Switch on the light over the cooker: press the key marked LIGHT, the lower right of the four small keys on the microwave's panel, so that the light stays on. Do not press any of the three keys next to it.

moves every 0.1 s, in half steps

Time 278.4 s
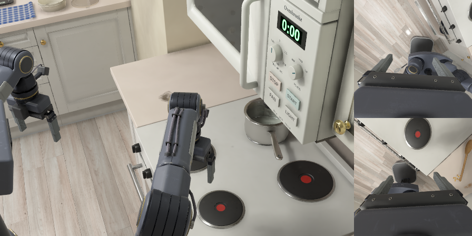C539 R496716454500600500590500457110e484663377 L394690474500600500590500457110e360659409

R500498498500500500460 L498498498
R501494496504502497460
R505486493509504492460
R510474490513508485500 L499500496
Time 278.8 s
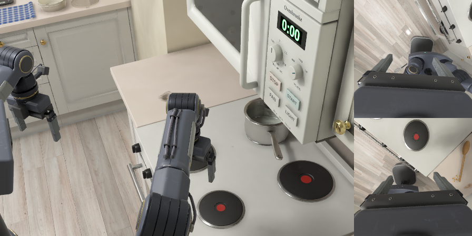C539 R497714453504600504589498455105e484663374 L394690474500600500590500457110e360659409

R518464486518510478500
R519458484522512475460
R521458484524514475460
R521458484524514475460
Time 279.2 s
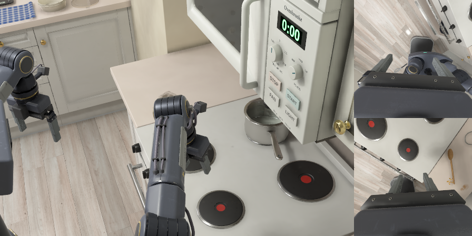C539 R501705450524595519583490445047e483664363 L394690474500600500590500457110e360659409

R521458484522512475460
R521456484522512475460
R521454484524512475500
R521454484524514475500
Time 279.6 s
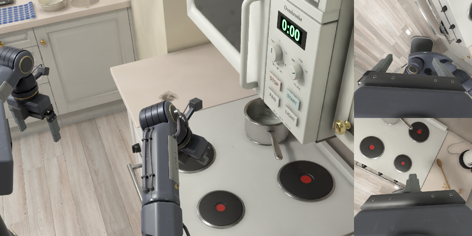C539 R506695447544584531575485436000e483665354 L394690474500600500590500457110e360659409

R523454483522514475500
R524456485522512475500
R524456485524512475500
R523454483524514475500
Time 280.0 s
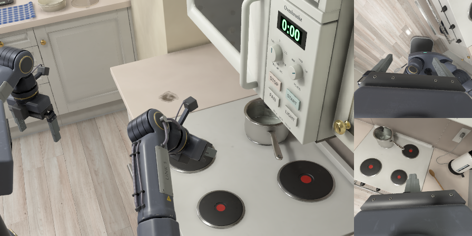C539 R512686443561569539565484426000e484667346 L394690474500600500590500457110e360659409

R523454483522514475500
R525454483522514475500
R525456483522512475500
R527456482522512475500
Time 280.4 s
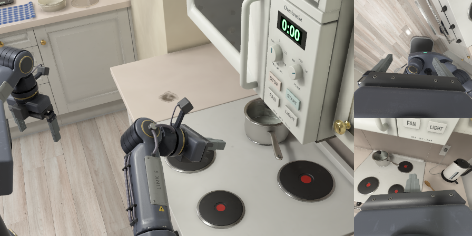C539 R518676440577549542554485417000e483669341 L394690474500600500590500457110e360659409

R527454484524514475500
R527454484524514475500
R530456486524512475500
R532458488522512475500
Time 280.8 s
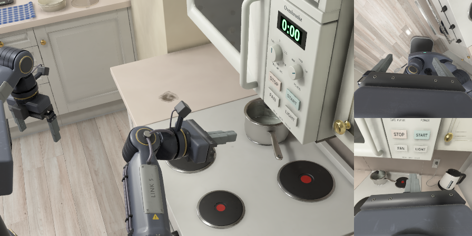C539 R524666437588525540544491410000e482670338 L394690474500600500590500457110e360659409

R535460489522514475500
R533468491520512476500
R530476496518510480500
R522484500513508485500
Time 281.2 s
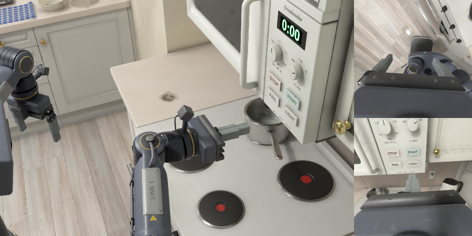C539 R532660435594505535535498406000e481670338 L394690474500600500590500457110e360659409

R517490503510506488500
R511494502507504493500
hold
hold
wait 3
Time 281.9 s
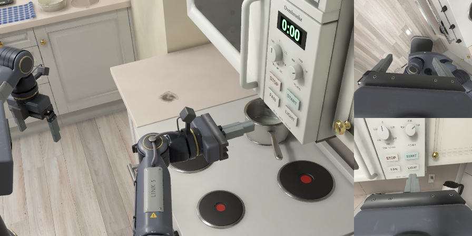C539 R534659436595500532532500405000e481669339 L394690474500600500590500457110e360659409

R497498496
hold
hold
R504500501
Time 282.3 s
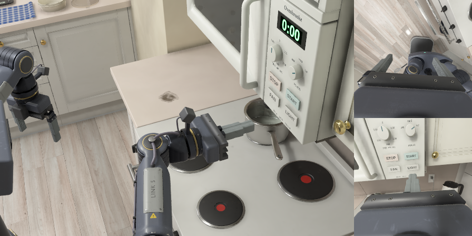C539 R533659436595500533533500405000e481669339 L394690474500600500590500457110e360659409

R535506511
R568512525
R584508532
R580500531
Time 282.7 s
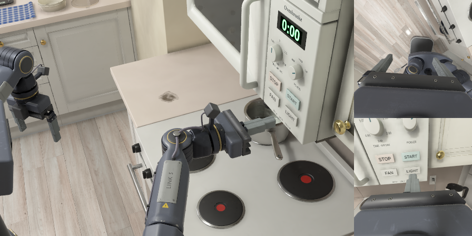C539 R548661441595500532532500405000e480667344 L394690474500600500590500457110e360659409

R560492523
R540486515
R526488507
R515496505
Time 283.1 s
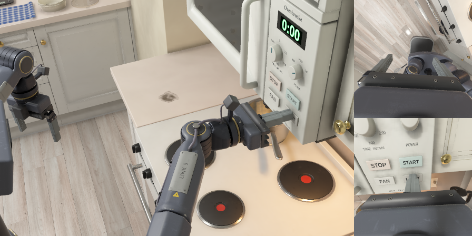C539 R557659444595500532532500405000e481666350 L393690474500600500590500457110e360659409

R509498502
hold
hold
R491498496
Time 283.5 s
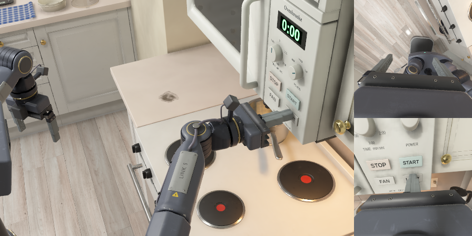C539 R556659444595500532532500405000e481666350 L393690474500600500590500457110e360659409

R471498487500500500540
R443496479500500500540
R421496471500500500540
R414498466500500500540
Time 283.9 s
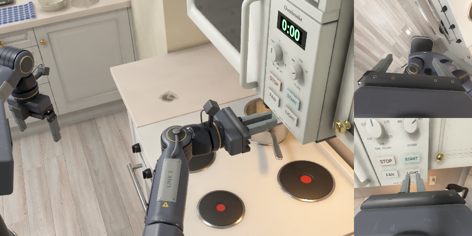C539 R544659439595500533533500405022e480667344 L394690474500600500590500457110e360659409

R411500465500500500540
R416500466500500500540
R425500470500500500540e510512480
R438498476500500500540
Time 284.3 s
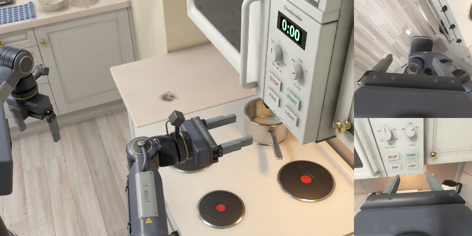C539 R526659433594500533533500406080e481670337 L394690474500600500590500457110e360659409

R454498483500500500538
R473498489
hold
hold
hold
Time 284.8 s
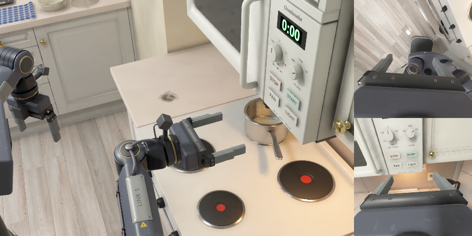C539 R522659431594500533533500406110e482671336 L394690474500600500590500457110e360659409

hold
hold
R498500500
hold
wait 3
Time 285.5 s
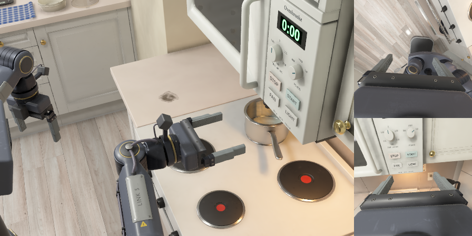C539 R522659431594500533533500406110e482671336 L394690474500600500590500457110e360659409

hold
hold
hold
hold
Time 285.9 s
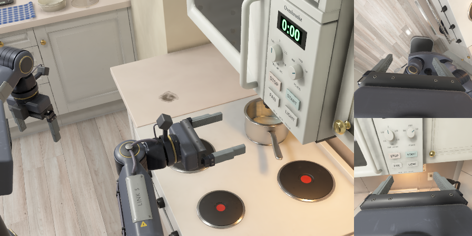C539 R522659431594500533533500406110e482671336 L394690474500600500590500457110e360659409

done
